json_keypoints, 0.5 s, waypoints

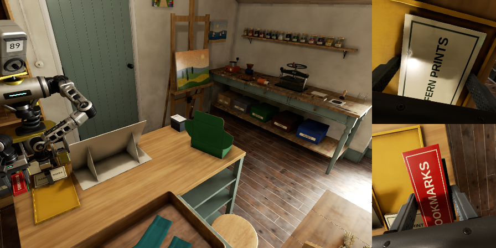R 519 -109 142, 10 0 -99, 0 -100 0, 54. L 379 7 21, 0 0 -100, -100 8 0, 110. Base. Camera 1497 1 845, -66 58 -48, 64 77 4
{"right": {"points": [506.3, -108.9, 261.7, 518.7, -72.0, 142.3, 518.5, -146.0, 142.3]}, "left": {"points": [378.5, 6.6, 141.4, 313.8, 12.1, 21.4, 443.3, 1.8, 21.4]}, "base": [0.0, 0.0, 0.000]}

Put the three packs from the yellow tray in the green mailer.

{"right": {"points": [506.2, -108.9, 262.0, 518.6, -73.4, 142.6, 518.5, -144.6, 142.6]}, "left": {"points": [378.5, 6.7, 141.7, 318.2, 11.9, 21.7, 438.9, 2.3, 21.7]}}
